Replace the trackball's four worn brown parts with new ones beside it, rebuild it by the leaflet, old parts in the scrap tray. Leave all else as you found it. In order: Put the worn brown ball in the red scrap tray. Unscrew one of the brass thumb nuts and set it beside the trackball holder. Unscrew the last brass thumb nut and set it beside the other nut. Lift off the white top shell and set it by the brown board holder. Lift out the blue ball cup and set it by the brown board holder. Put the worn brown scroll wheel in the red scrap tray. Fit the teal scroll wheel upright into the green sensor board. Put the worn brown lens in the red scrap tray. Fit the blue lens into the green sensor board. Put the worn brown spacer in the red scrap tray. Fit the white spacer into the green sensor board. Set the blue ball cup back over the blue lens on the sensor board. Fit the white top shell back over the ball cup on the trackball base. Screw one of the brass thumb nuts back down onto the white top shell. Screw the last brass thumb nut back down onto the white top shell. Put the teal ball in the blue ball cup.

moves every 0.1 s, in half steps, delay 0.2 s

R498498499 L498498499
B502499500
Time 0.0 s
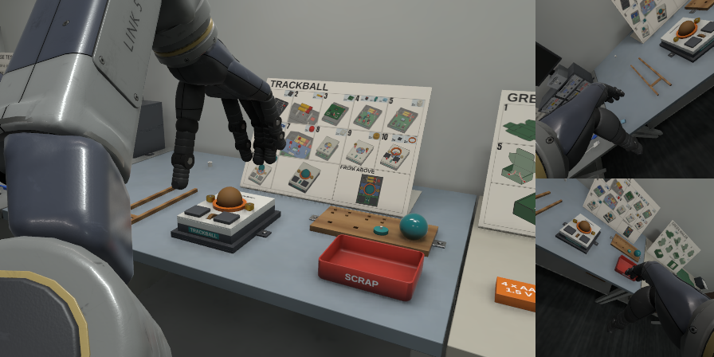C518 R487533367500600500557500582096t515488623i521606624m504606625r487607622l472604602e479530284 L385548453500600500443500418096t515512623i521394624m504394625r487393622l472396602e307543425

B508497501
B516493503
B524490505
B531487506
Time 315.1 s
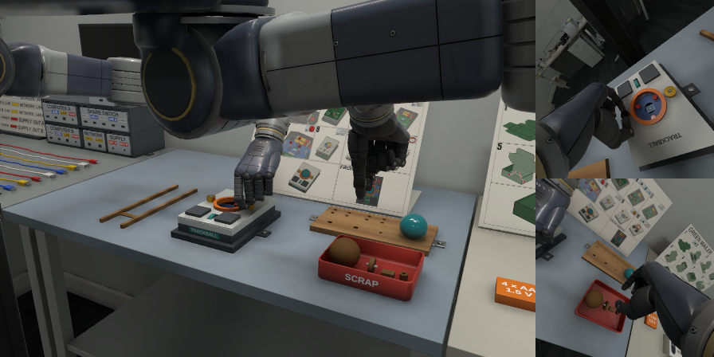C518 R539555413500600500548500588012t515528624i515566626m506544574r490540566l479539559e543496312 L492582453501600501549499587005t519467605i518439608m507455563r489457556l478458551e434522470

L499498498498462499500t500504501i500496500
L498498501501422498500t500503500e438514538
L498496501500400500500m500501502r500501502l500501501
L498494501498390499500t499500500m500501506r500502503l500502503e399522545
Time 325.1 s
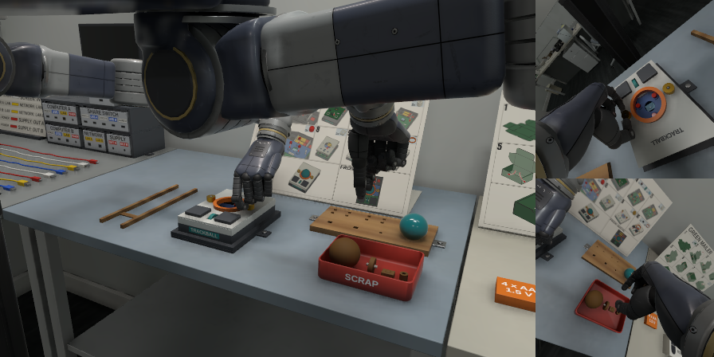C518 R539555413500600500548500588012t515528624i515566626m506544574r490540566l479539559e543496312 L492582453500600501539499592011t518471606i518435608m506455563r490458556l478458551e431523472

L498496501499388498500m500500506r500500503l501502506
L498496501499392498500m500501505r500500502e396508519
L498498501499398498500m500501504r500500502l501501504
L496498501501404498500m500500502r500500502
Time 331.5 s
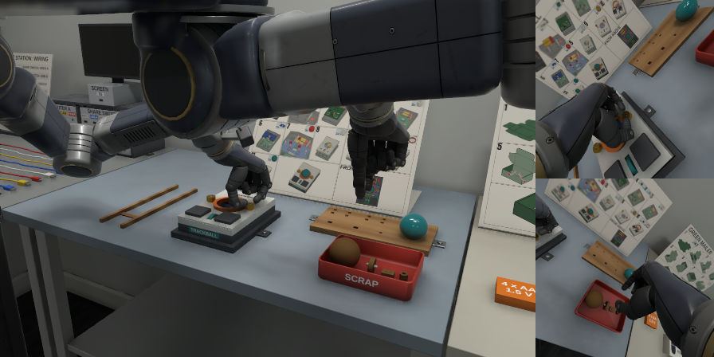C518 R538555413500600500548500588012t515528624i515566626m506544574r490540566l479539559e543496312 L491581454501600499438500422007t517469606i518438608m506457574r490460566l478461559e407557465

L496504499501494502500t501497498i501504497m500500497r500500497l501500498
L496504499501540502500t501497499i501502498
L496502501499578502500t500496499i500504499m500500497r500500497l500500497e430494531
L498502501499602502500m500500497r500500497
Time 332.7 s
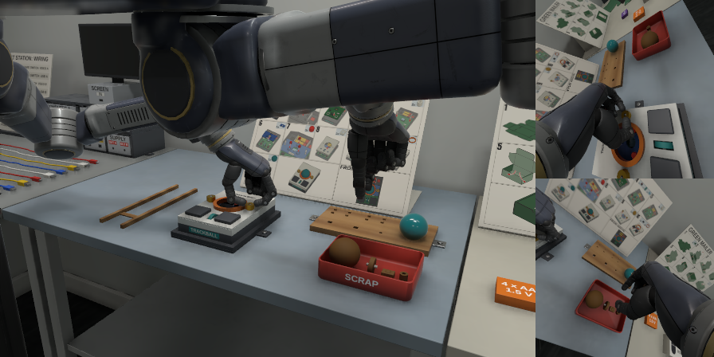C518 R538555413500600500548500588012t515528624i515566626m506544574r490540566l479539559e543496312 L492582454499600500401499514005t518468606i518439608m507456568r490459561l479460555e392548473

L499502498498608499500i501505498m500499499r500499499l500500499
L499502496500612500500e593458505
L497502495500614500500t499497499i501507498m500500497r500499498l500499498
L497502495498614499500
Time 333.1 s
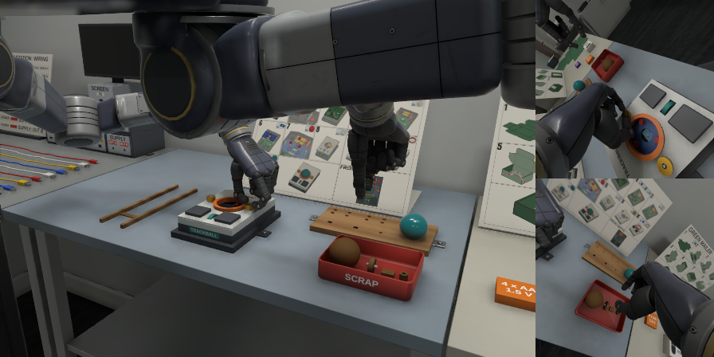C518 R538555413500600500548500588012t515528624i515566626m506544574r490540566l479539559e543496312 L492582454500600501438499579005t518468606i518439607m507456568r490459560l478460555e403542475

L497502495498612499500t499496498i501507497m500500497r500499497l501499498e609456472
L497502497500612500500
L495502496500602500500t500498499i501504498r500500499l500500499
L497502497499582502500t500499500i500501500m500500501r500501501l500500501
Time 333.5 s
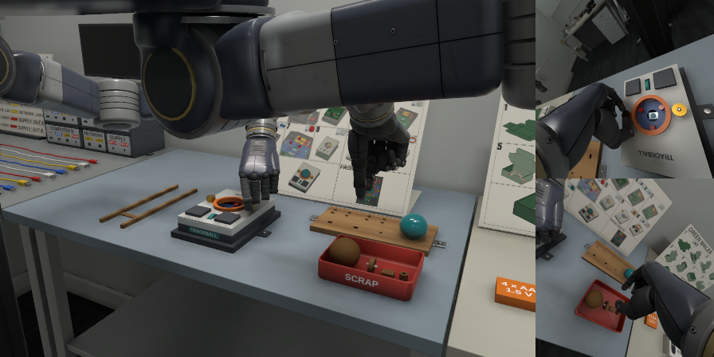C518 R539555413500600500548500588012t515528624i515566626m506544574r490540566l479539559e543496312 L492582453501600500527499596005t518468606i518439608m507456564r490458558l479459553e431530470

L496502499499544502500t500502500i500499500
L496500499500492500500t500503500i500497500l500500501e499496504
L498498499500448500500t500504501i500496500r500500501e466508521
L499496502500414500500t500503500
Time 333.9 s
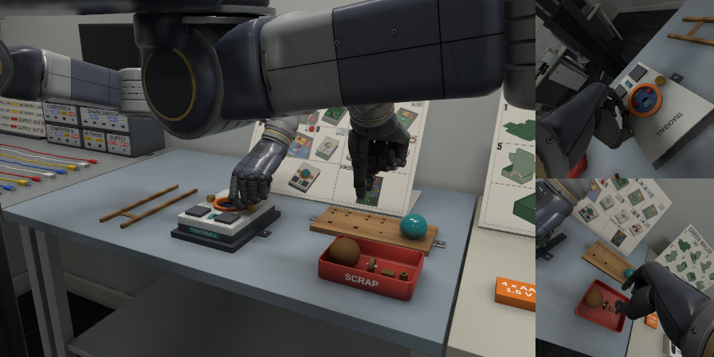C518 R539555413500600500548500588012t515528624i515566626m506544574r490540566l479539559e543496313 L492582453500600500568500574005t519468606i518439608m507456565r490459558l478459553e438527466

L498496501498396499500t499501500m500501504r500500503l500500502
L498494501498390499500m500500506r500500504e400542533
L498494501498390499500m500500506l501502503
L498496501501388498500m500500505r500500503l501502503e393540514
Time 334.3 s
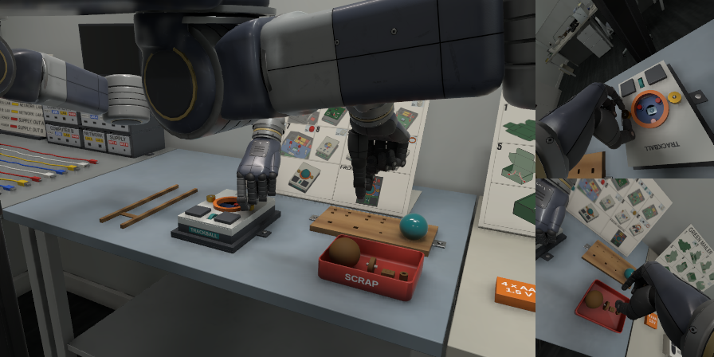C518 R539555413500600500548500588012t515528624i515566626m506544574r490540566l479539559e543496312 L492582453500600501517499598011t518472606i518435608m507456566r490459559l478459554e426533472

L498498501501390498500l500501502
L496498501499392498500m500500502r500500502l500500502e411530498
L496500499498394499500l500500502e428536489
L497500497498398499500m500500501r500500502e457566464
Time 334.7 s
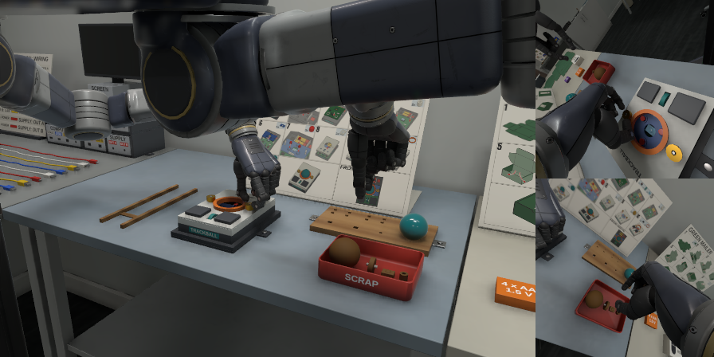C518 R538555413500600500548500588012t515528624i515566626m506544574r490540566l479539559e543496312 L492581454500600501431499572010t518471606i518435608m507457573r490459564l478461557e399542476

L496498499500400500500r500501501e480570456
L496498501500398500500
L496500501500398500500r500501501
L496502499502394501500
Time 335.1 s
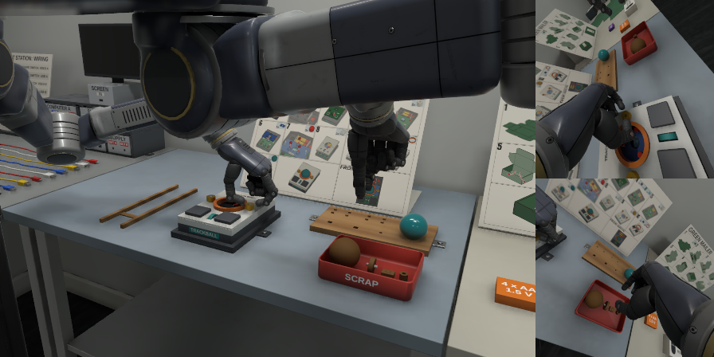C518 R538555413500600500548500588012t515528624i515566626m506544574r490540566l479539559e543496312 L492581454500600500400500504011t518471606i518435608m507457574r490459566l479461559e393555468

L494504498501390502500t500497500i500503500
L494504498501388502500t500495500i500505500e589512475
L495504496501390502500i500505500
L497502497501408502500i500505500
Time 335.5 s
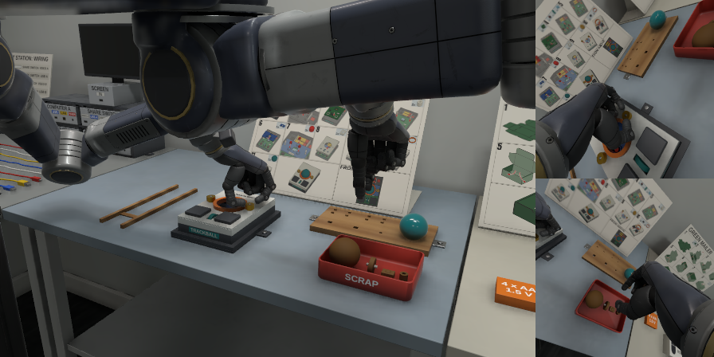C518 R538555413500600500548500588012t515528624i515566626m506544574r490540566l479539559e543496312 L491581454501600499421500439010t518471606i518435608m507457574r490460566l479461559e401560463

L497504497501436502500t500501499i500501499r500500499
L496504499501484502500t501498498i501503498m500500498r500499498l500500499e518496497
L496504501501532502500m500500497r500500497l500500497
L498502501501572502500t501496499m500500497r500500497
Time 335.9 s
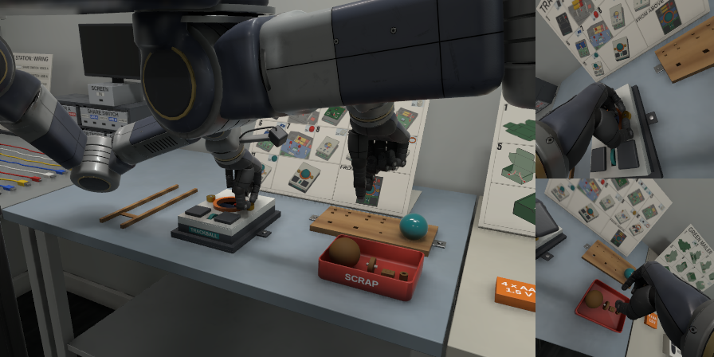C518 R539555413500600500548500588012t515528624i515566626m506544574r490540566l479539559e543496313 L491582454502600500476500403006t517469606i518439608m507457574r490460566l479461559e417560458

L498502501499598502500i500504499m500500497r500500497e415494531
L499504502499610502500i500505498m500500497r500500497l501499498
L499504502501612502500t499495498i501506498m500500497r500500497l501499498
L500502500502608501500e439470530
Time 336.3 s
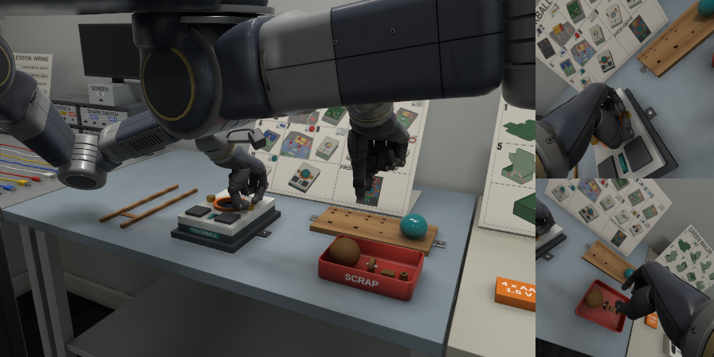C518 R538555413500600500548500588012t515528624i515566626m506544574r490540566l479539559e543496313 L491582454501600500435500424005t518468606i518439607m507456571r491460563l478461556e406560462

L500502500500604500500t499495498i501507497m500500497r500500497l500500498
L501504498500602500500
L501504498500602500500m500500497r499499497l500499498
L501504498500606500500
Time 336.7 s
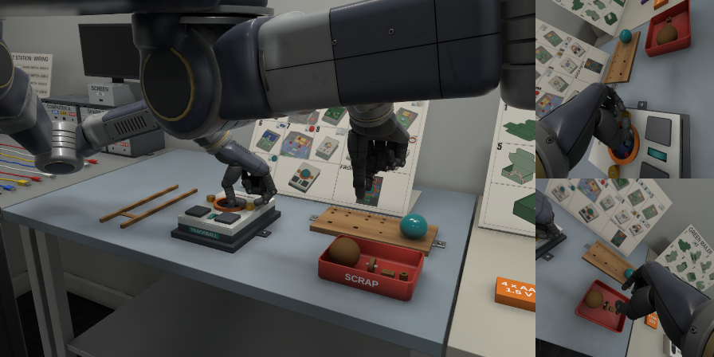C518 R538555413500600500548500588012t515528624i515566626m506544574r490540566l479539559e543496312 L492582454500600501400500494005t518468606i518439608m507456568r491460560l479460554e393554469

L501504498498610501500m500499498l500499498
L499504498498612501500
L499502498500614500500m500499498r500498499
L499502496500614500500e603448498
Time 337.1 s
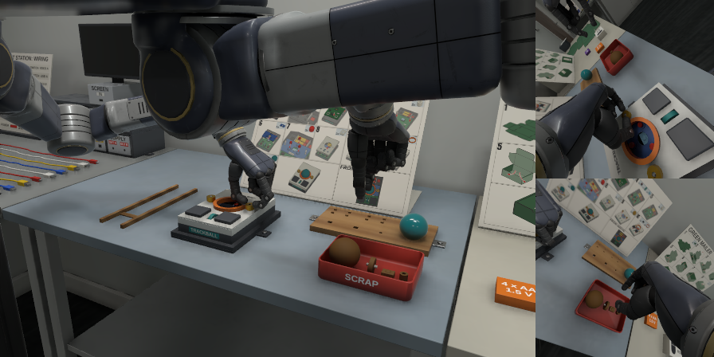C518 R538555413500600500548500588012t515528624i515566626m506544574r490540566l479539559e543496312 L492582454500600501425499566005t519468606i518439608m507456564r490459557l478459552e400546474

L497502495498614499500
L497502497498614499500
L497502497500614500500e603452464
L497502497500600500500t499498499i501504499
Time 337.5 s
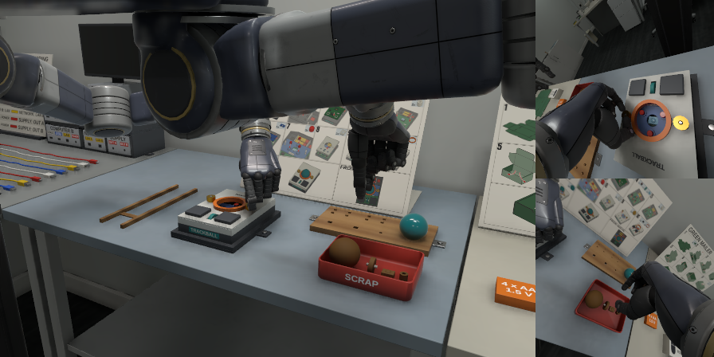C518 R539555413500600500548500588012t515528624i515566626m506544574r490540566l479539559e543496312 L492582453500600500509500600005t519468606i518439608m507455563r490457556l478459551e426534471

L497502497499578502500t500501500i500501500
L497502497499550502500t500502500i500499500e535476479
L496502499500524500500t500503501i500497500
Lt500504501i500496500
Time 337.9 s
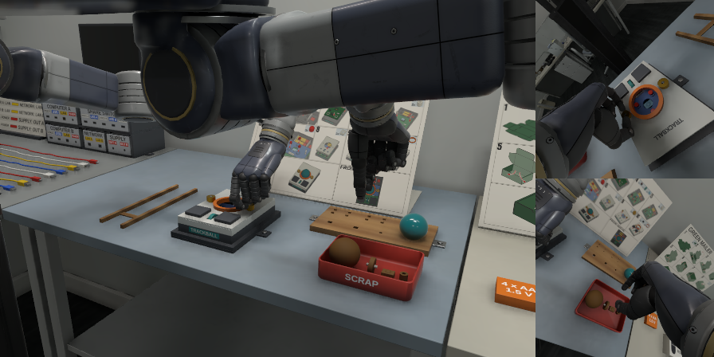C518 R538555413500600500548500588012t515528624i515566626m506544574r490540566l479539559e543496313 L492582453500600500568500574006t519468606i518439608m507455563r490457556l478459551e439527465

Lt500502500
Li499498500m500501503r500501502l500501501
Lt499500500m500501507r500502504l501503503
L499498498m500501509r500501503l500502505
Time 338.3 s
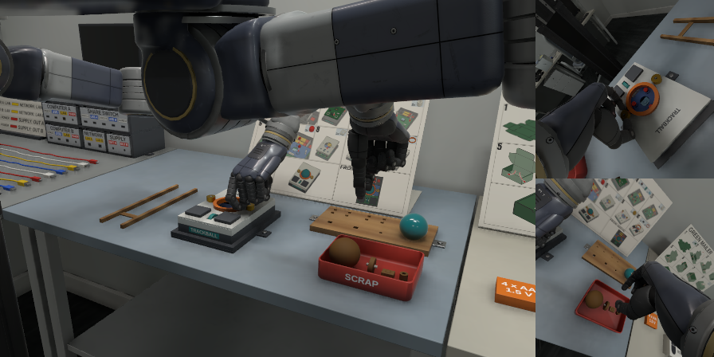C518 R538555413500600500548500588012t515528624i515566626m506544574r490540566l479539559e543496312 L492582453500600500572499569011t519472606i518436608m507455563r490457556l478459551e439527465

L499498498r500501506
Lm500500505l500500502
Lr500501505l500499503
Lr500500502
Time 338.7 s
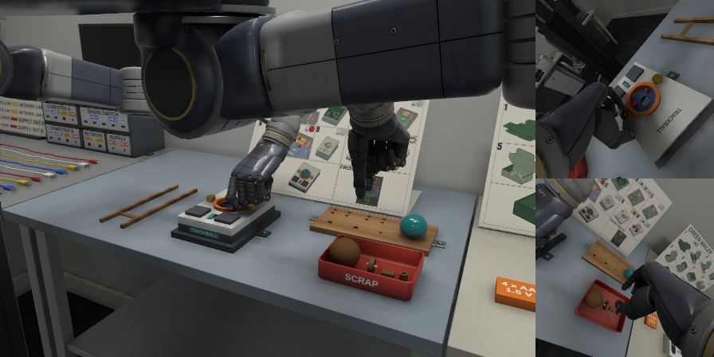C518 R539555413500600500548500588012t515528624i515566626m506544574r490540566l479539559e543496312 L492582453500600500572500569011t518471606i517435608m507457572r490459562l478461556e439527465

L496498499r500500502
L496498499500496500500l501500501
L498496499500476500500
L498496499500452500500
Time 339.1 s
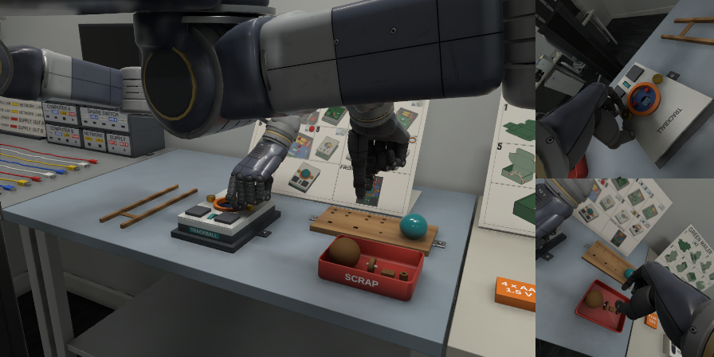C518 R539555413500600500548500588012t515528624i515566626m506544574r490540566l479539559e543496312 L492582453500600500572500569011t518471606i517435608m507457574r490460565l478460558e439527465

L498498501500424500500l500501501e447522530
L498498501500402500500
L498496501498392499500
L498496501499388498500e396544527
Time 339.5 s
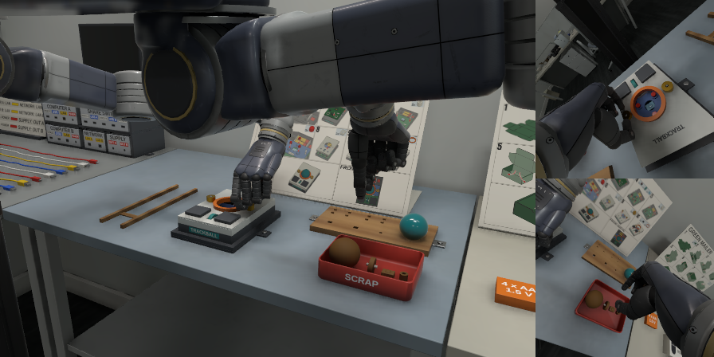C518 R539556413499600500548500588012t515528624i515566626m506544574r490540566l479539559e543496312 L492582453500600501544499590011t518471606i517435608m507457574r490460566l479460559e433530469

L498496501501388498500
L498498501500388500500
L498498501498388499500e406536499
L496500501499390498500e421542487
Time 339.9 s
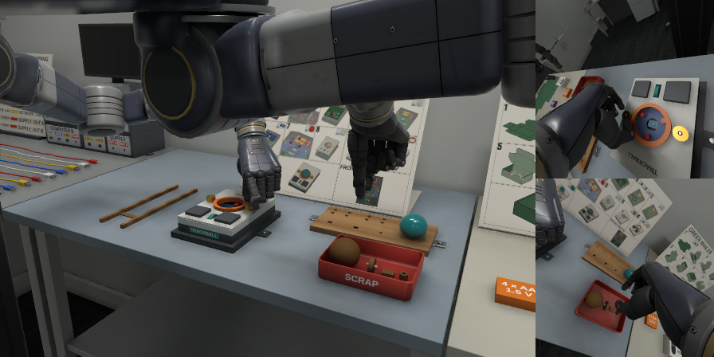C518 R538555413500600500548500588012t515528624i515566626m506544574r490540566l479539559e543496312 L492581454500600501464499593011t518471606i517435608m507457574r490460566l478461559e411539475

L494500498501396498500e449570462
L496498499500398500500
L496498501500396500500e492550464
L496500501500394500500
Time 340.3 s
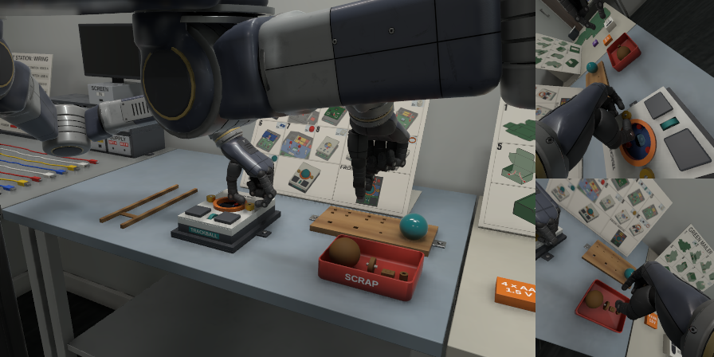C518 R538555413500600500548500588012t515528624i515566626m506544574r490540566l479539559e543496312 L492581454500600500407500538011t518471606i517435608m507457574r490460566l478461559e395550472

L496502499500392500500
L496502499502390501500t499498500i500502500
L495504496501390502500t500495500i501505500e585512475
L495504496501390502500t500495500
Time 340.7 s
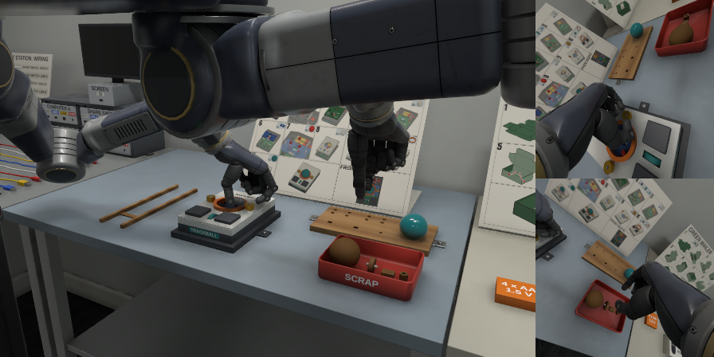C518 R538555413500600500548500588012t515528624i515566626m506544574r490540566l479539559e543496312 L491581454500600499408500460011t518471606i517435608m507457574r490460566l478461559e397559464

L497504497501404502500i500505500
L497504497501428502500t500502500i500501500
L496504499501472502500t501499499i500502499r500500499l501500499e529494494
L496504499501518502500t501496497i501504497m500500497r500500497l501500497
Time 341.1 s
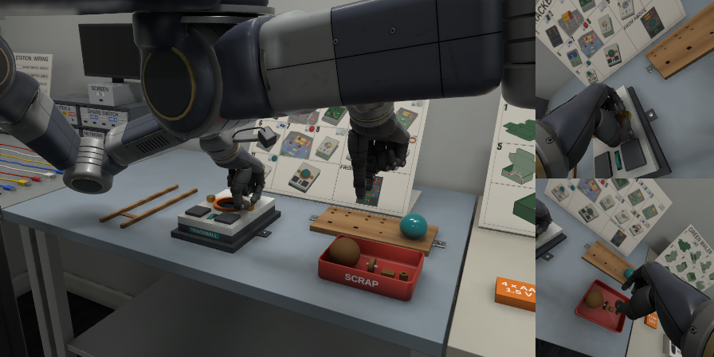C518 R539555413500600500548500588012t515528624i515566626m506544574r490540566l479539559e543496312 L491581454502600499463500407005t517468607i518439608m507457574r490460566l478461559e414562458

L496502499501544502500t500498498i500503498
L496502499499550502500t500496499i501504499m500500497r500500497
L496502499499536502500t499496498i501506498m500500497r500500497l500499498
Lm500500497l500499498
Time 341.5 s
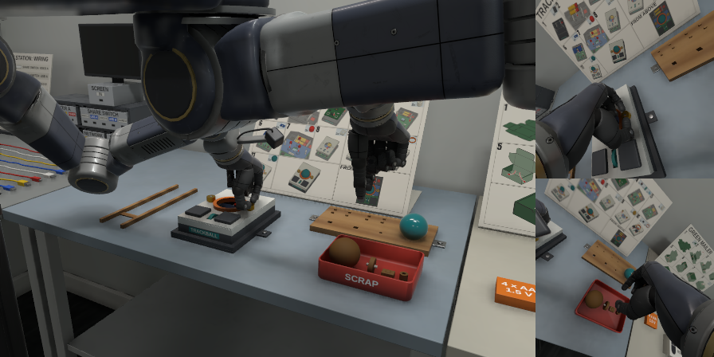C518 R538555413500600500548500588012t515528624i515566626m506544574r490540566l479539559e543496313 L491582454501600500461501408006t518468606i518439607m507457571r490460564l479461557e414562458

L498502499500504500500t499495498i501507497m500500497r500500497l501499498
Lm500500497r500500497l500499498
hold
Lm500500497r500499498l500500498
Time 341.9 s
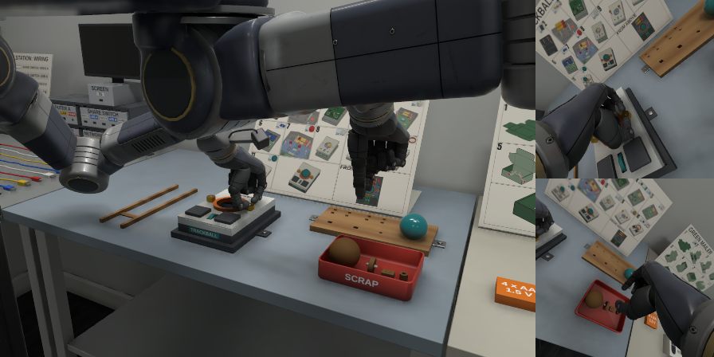C518 R538555413500600500548500588012t515528624i515566626m506544574r490540566l479539559e543496312 L491582454501600500446501416005t518468606i518439608m507456568r490460561l479460555e410562459

Lr500499498l500499498
L498502499499512502500
L498502499499530502500m500499498r499499499e476494511
L498502499500540500500
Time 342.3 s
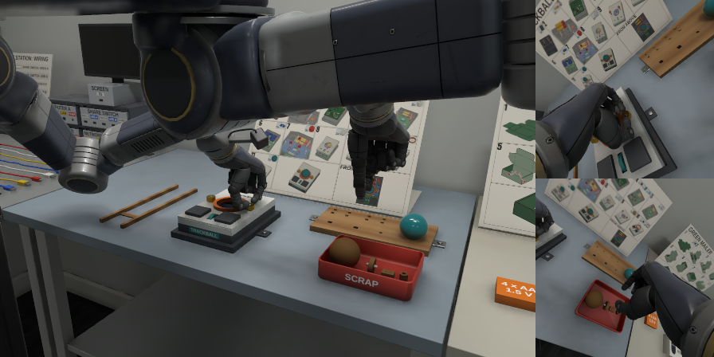C518 R538555413500600500548500588012t515528624i515566626m506544574r490540566l479539559e543496312 L491582454501600500445501416005t518468606i518439608m507456564r490459557l478459552e409562459

L498502499500542500500
L498502499500528500500r500499499
L499502498500512500500
hold
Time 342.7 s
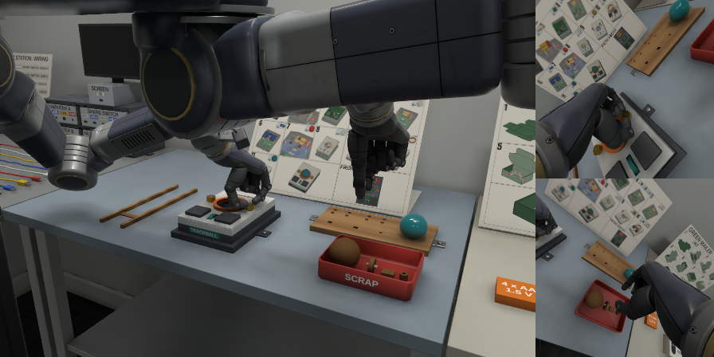C518 R538555413500600500548500588012t515528624i515566626m506544574r490540566l479539559e543496312 L491582454501600500425500434005t519468606i518440608m507455563r490458557l478458551e403561462

hold
L499502498500518500500
L499502498500534500500
L499502498499540502500e473488515
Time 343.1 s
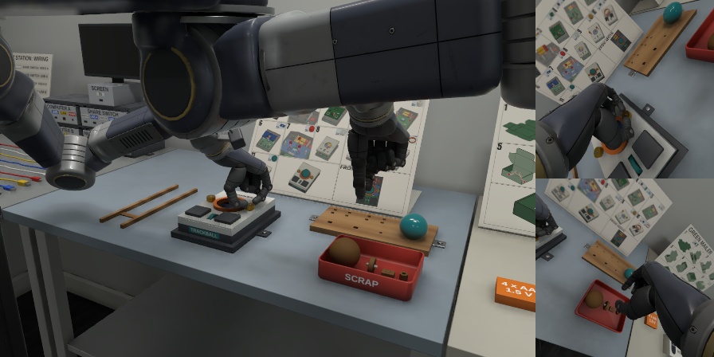C518 R538555413500600500548500588012t515528624i515566626m506544574r490540566l479539559e543496312 L491582454501600500422501438005t518468606i518440608m507455563r490458556l478458551e402561462

L499502498499540502500
L498502499500526500500
hold
hold
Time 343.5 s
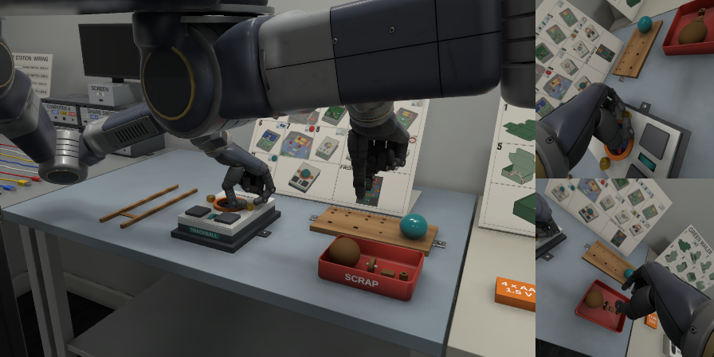C518 R538555413500600500548500588012t515528624i515566626m506544574r490540566l479539559e543496312 L491582454500600500407500462005t519468606i518440608m507455563r490458556l478458551e397559464

hold
L499502498500518500500
L499502498500534500500
L498502499500540500500
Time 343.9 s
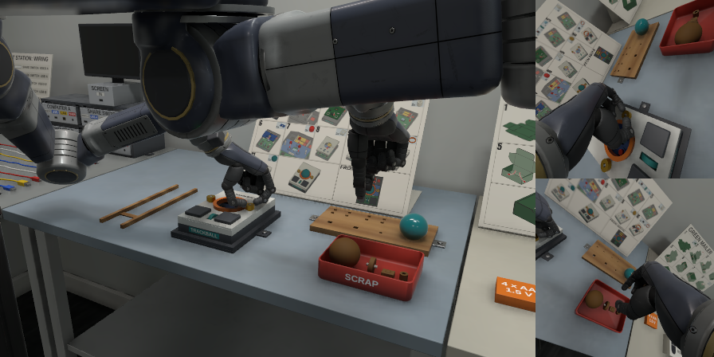C518 R538555413500600500548500588012t515528624i515566626m506544574r490540566l479539559e543496312 L492582454500600500406500465005t519468606i518440608m507455563r490458556l478458551e396559464

L498502499500540500500t497495498r500499499
L498502499500526500500
hold
L498502499
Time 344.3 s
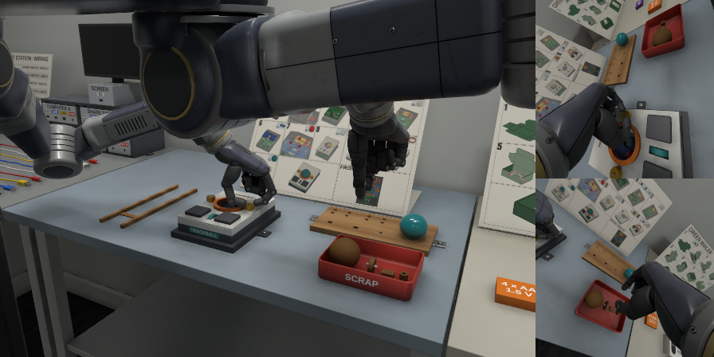C518 R538555413500600500548500588012t515528624i515566626m506544574r490540566l479539559e543496312 L492582454501600500400501492005t519468606i518440608m507455563r490457556l478458551e393557466

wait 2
Lt499497499i501504499
Lt501500500i500501500
Lt500502500i500498500
Lt500503500i500497500
Lt499504500i499496500
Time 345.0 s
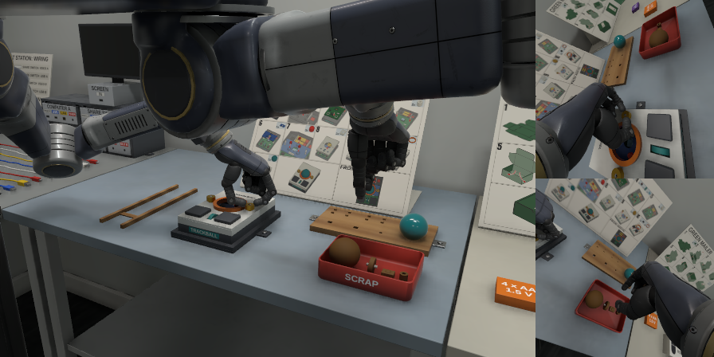C518 R538555413500600500548500588012t515528624i515566626m506544574r490540566l479539559e543496312 L492582454501600500400501494006t519468607i518440608m507455563r490457556l478458551e393557467

Li499496500m500500501r500501501l500500501
Lt499501500m500501506r500502504
Lm500502507l501502505
L498498499500490500500m500501507r500502507l500501503
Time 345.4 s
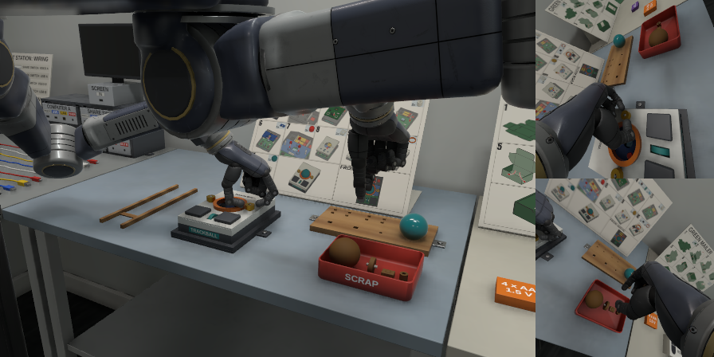C518 R538555413500600500548500588012t515528624i515566626m506544574r490540566l479539559e543496312 L492582454500600500400500494012t518472607i517435608m507456563r490458556l478458552e393557467

L498498499500472500500m499500506r500501505l501503504e507504498
L496500499500450500500r500500504l501502503
L494500498502430501500r500500502
L496498499500416500500r500500502l500500502
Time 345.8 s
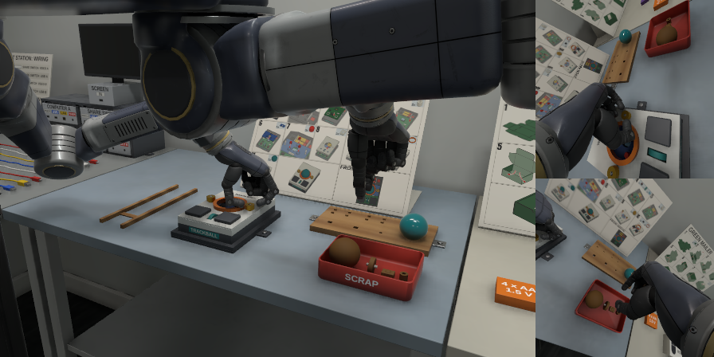C518 R538555413500600500548500588012t515528624i515566626m506544574r490540566l479539559e543496312 L492582454500600500402500480011t518472607i517434608m506457572r490460563l478461556e394557466

L496498499500412500500r500500502e565512480
L497500497502412501500
L497500497502412501500m500500501l500499501
L497500497500420500500t500495500i501505500e574496476
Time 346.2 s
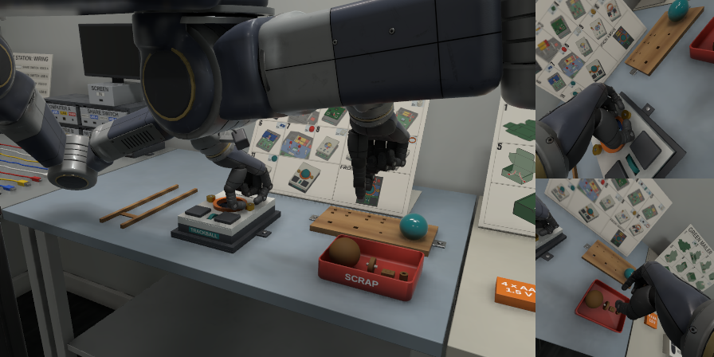C518 R538555413500600500548500588012t515528624i515566626m506544574r490540566l479539559e543496312 L491582454500600500432500427011t517472607i517434608m506457573r490460566l479462559e403561462

L497500497499438502500
L496498499501462502500i501505500
L496498499502484501500t500502500i500505500
L498500499500508500500t500501499i500502499
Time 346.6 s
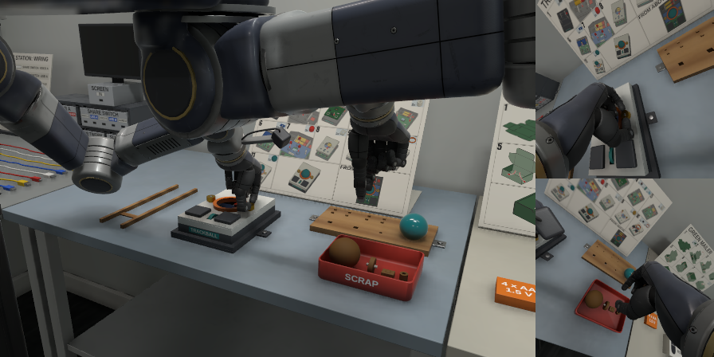C518 R539555413500600500548500588012t515528624i515566626m506544574r490540566l479539559e543496312 L491582454500600500478500402006t517468607i518438608m506457574r490460566l478461559e417561457

L498500499500532500500t501498498i501504498m500500498r500500498l501500498
L498500499500546500500t501494497i501505497m500500497r500500497
L498500499500550500500t501495498i501504498m500500497l501500497e454500520
L498500499500540500500t500496499m500500497r500500497
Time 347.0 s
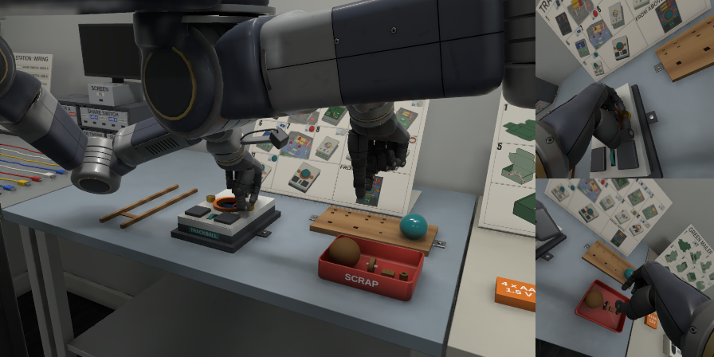C518 R538555413500600500548500588012t515528624i515566626m506544574r490540566l479539559e543496313 L491582454500600500467500406006t518469606i518439608m506457573r490460565l479461558e417561457

L498500499500520500500t499496499i501505498m500500497r500500497l500500498
Lt499495499i501506498m500500497r500500497l500500498
Lt499495498i501507497m500500497r500500497l500500498
hold
